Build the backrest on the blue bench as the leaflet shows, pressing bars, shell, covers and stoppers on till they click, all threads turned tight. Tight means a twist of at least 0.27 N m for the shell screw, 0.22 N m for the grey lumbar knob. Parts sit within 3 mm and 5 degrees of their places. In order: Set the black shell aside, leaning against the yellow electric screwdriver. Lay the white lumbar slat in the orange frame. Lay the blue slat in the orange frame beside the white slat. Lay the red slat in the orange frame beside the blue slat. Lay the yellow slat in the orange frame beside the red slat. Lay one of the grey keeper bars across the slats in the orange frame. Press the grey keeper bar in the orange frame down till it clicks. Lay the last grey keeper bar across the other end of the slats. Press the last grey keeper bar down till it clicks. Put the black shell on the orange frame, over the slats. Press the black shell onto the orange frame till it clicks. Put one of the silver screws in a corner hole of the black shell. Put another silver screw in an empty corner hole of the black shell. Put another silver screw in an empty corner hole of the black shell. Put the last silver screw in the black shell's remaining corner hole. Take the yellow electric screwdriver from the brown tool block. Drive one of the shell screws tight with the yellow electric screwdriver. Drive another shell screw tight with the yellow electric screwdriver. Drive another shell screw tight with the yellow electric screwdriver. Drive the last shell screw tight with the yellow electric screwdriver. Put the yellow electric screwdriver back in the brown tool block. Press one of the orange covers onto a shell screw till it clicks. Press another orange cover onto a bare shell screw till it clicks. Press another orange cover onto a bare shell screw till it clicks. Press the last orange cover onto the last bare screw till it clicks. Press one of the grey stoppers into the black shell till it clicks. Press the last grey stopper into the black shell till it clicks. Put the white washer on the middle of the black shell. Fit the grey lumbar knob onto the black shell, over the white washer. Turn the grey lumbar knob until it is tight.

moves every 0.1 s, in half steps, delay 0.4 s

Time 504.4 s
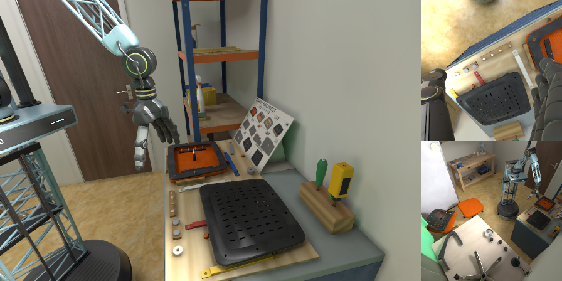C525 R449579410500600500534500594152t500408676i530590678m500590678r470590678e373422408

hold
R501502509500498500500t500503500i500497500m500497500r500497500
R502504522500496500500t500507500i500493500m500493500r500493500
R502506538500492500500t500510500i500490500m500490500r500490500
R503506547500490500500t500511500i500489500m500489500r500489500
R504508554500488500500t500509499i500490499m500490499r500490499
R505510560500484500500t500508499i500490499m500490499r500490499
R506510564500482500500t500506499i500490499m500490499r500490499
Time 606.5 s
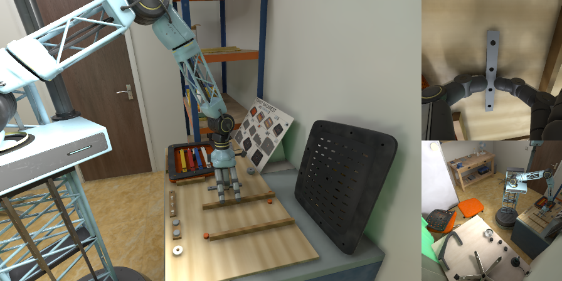C525 R507640435502599486512486402009t500481658i530622659m500513660r470623659e454469431

Ri500492505
hold
R498498504i500492505
R498492504m500494497r500496503e504490484
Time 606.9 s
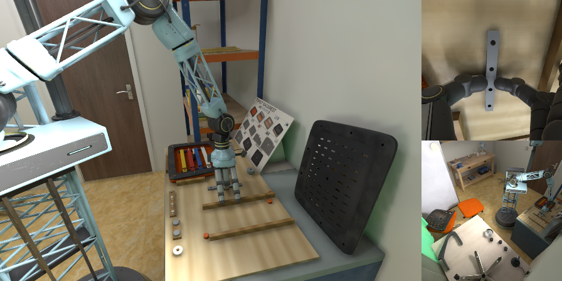C525 R507640435502599485512485402009t500481658i530614665m500514660r470615665e454469431

R499486503e503486482
R500480500i500492505r500497502e498482485
R495466503i500493504r500499501
R487454510503500501500
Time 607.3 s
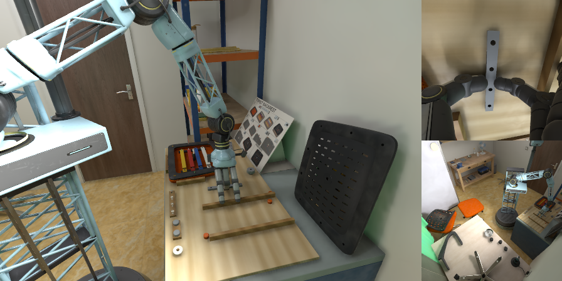C525 R507640434502599485511485402009t500482658i530612667m500514660r470614666e454469431

R469456530i500496502r500499500
R450468553503498501500
R433482570503496501500
R426490575503494501500r500496502
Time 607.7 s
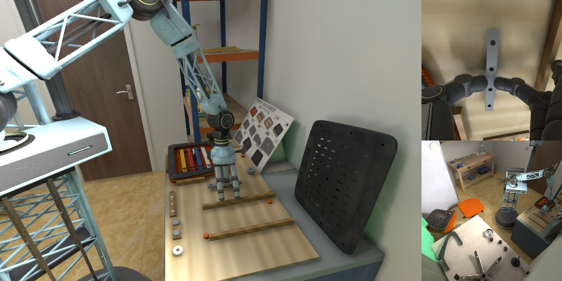C525 R507636435502599485512485402009t500481658i530604672m500513660r470610669e453465429

R423494574504494502500r500494503
R426494575505494501500
R428494571r500494503
R434496565503496501500
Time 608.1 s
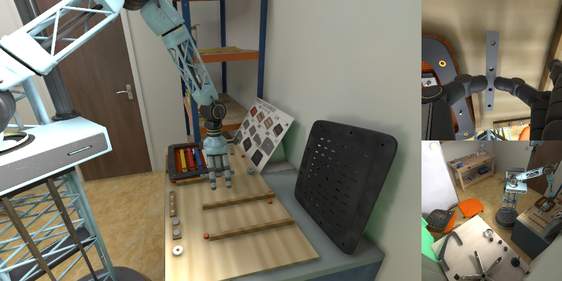C525 R498629445502599488513487402009t500481658i530600674m500513660r470609669e445458433

R447510552
R465522535503498501500
R481520516
hold
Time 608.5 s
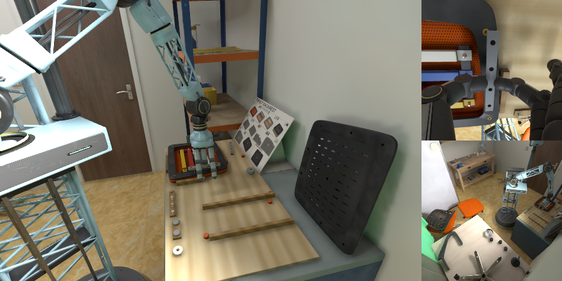C525 R483628460502600490517490402009t500481658i530600674m500513660r470603672e436455441

hold
hold
hold
R500504500504500502500
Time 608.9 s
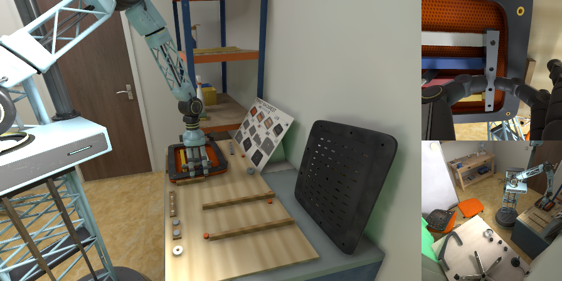C525 R476630468502600491518491402009t500481658i530600674m500513660r470600673e433457447

R500508500508500502500
R502510499508500502500
R499508498
R498506501
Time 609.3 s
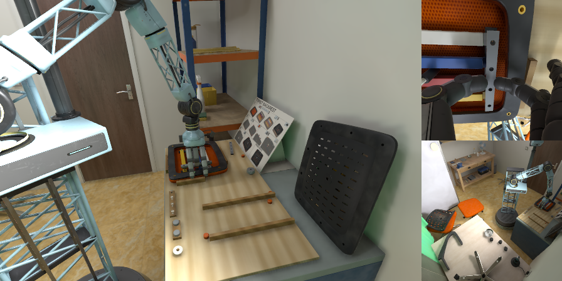C525 R475631468502600492518492402009t500481658i530600674m500513660r470600673e433457446

R500506500
R502506499
R499506498
hold
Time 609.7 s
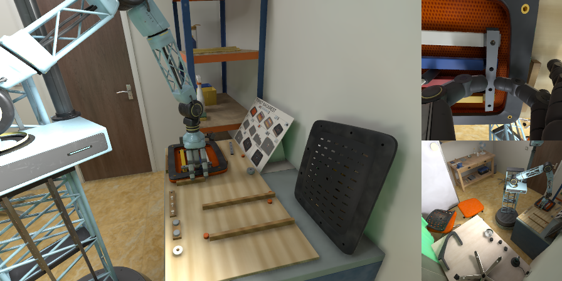C525 R475633468501600496518496402009t500481658i530600674m500513660r470600673e436458443

hold
hold
hold
R500498500t500502499m500496497
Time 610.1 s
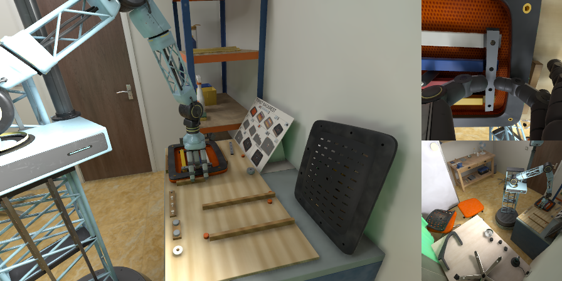C525 R475634468501600496518496402009t500481658i530600674m500513660r470600673e437459443

Rt500501500m500499499
Rt500499500m500501500
hold
Rt500498500m500502500
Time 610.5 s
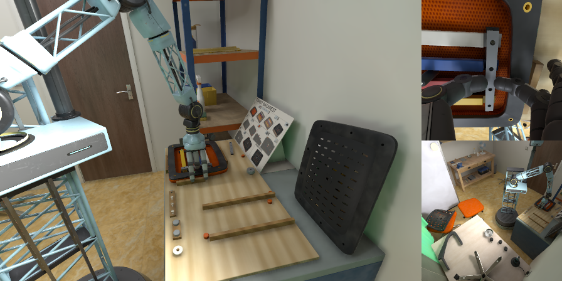C525 R475634468501600496518496402009t500481658i530600674m500513660r470600673e437459444

Rt500496500i500510494m500505500r500510494
Rt500494500i500516490m500508500r500517490
Ri500518488r500519487
Rt500498499i500514490r500514490
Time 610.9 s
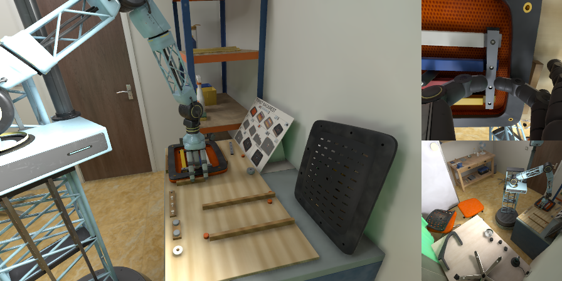C525 R475634468501600496518496402009t500481658i530600674m500514660r470600673e437459444

Ri500510492r500509493
Rr500506495
R500492500i500504497e501494495
R500484500497500499500t500503501m500498500e495490496
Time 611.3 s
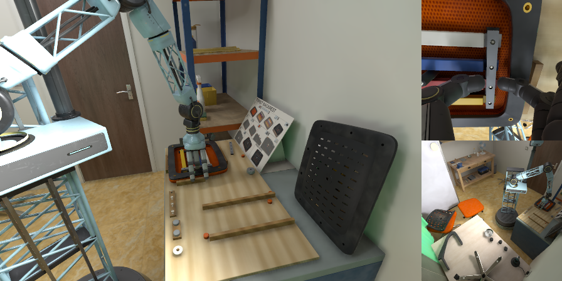C525 R475634468501600496518496402021t500476658i530614666m500520660r470615665e437459444

R500492500492500498500t500505501i500501499m500495500r500502498e478500522
R499506503485500498500e466516548
R499510505487500498500t500504500m500495500
Rt500504500m500495500
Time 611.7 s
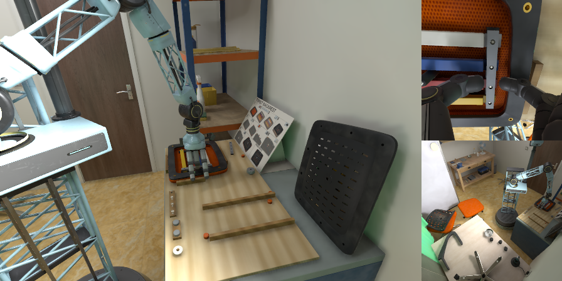C525 R475634468501600496518496402023t500476657i530623658m500522660r470623659e437458443

R500504496499500498500m500495500
R500506496t500504500m500495500
R498510501t500504500m500495500
R501510502t500504500m500495500
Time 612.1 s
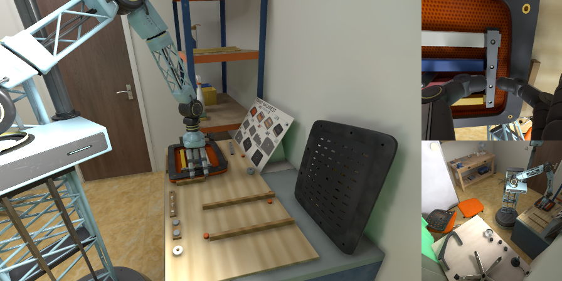C525 R475633469501599489518489402015t500480658i530622660m500518660r470621660e433460449

R499512498t500503500m500495500
R501514497t500503500
R500518496t500503501
R499520498
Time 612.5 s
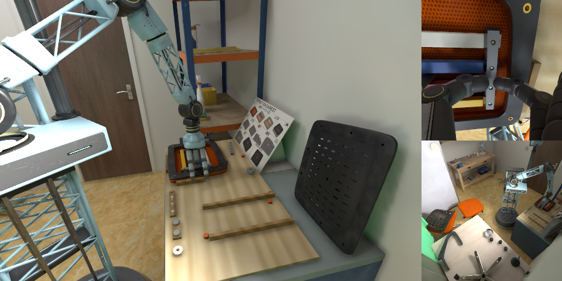C525 R475635469502599488518488402004t500484658i530620661m500512660r470621660e433461450

Rt500503501
hold
R500506496
R500494496t500496502i500505496m500504501r500505496
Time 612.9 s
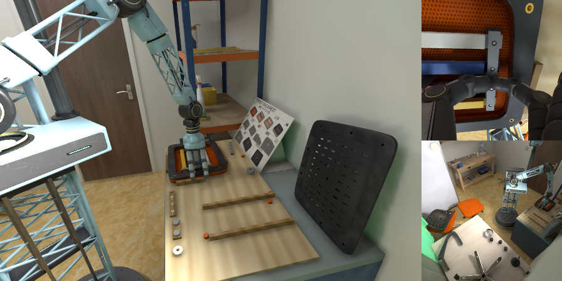C525 R475635469502599488518488402000t500488656i530620661m500508659r470621660e433461451

R500484496t500492502m500508501
R498476497t500492501m500509500r500503497
R499480498t500494500m500506500
hold
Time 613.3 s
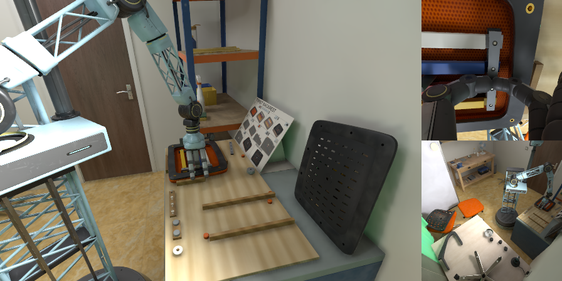C525 R475635469502599488518488402000t500489657i530620661m500509660r470621660e433461451

hold
hold
R498498501
hold
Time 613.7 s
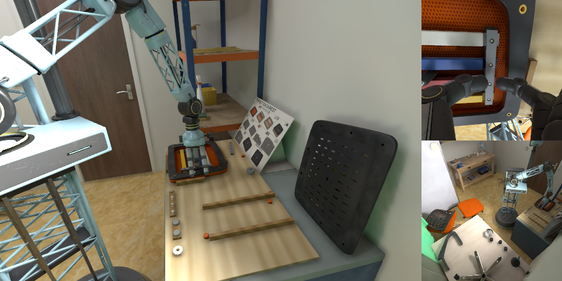C525 R475632468502599488518488402013t500481658i530625657m500517660r470625657e431458449

hold
hold
R498500501
hold
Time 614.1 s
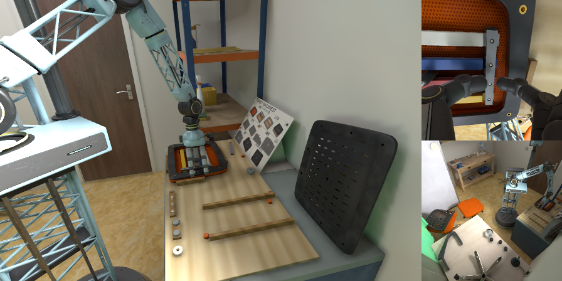C525 R475632468502599488518488402014t500481658i530625657m500518660r470625657e431458449

hold
R500498500
hold
R506494506499488503500t500497500m500503500
R517484518500468504500t500494500m500505500
R528480528501446509500m500505500
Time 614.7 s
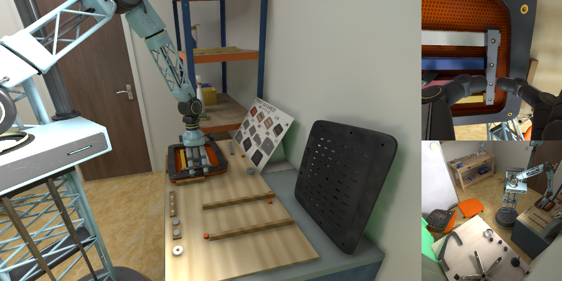C525 R475632469502599488518488402014t500481658i530625657m500518660r470625657e431458450

R533486532502430511500
R535496535501420513500
R534500533503418512500e561526454
R531500533504418514500e560528453
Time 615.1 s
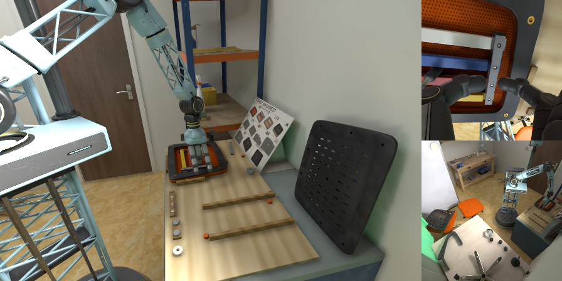C525 R477630471502599488532489406020t500478658i530625657m500521660r470625657e432458448

R531498528505418513500e557528455
R528500528505418513500e553530459
R528502528506420510500e550532459
R525500527506420510500
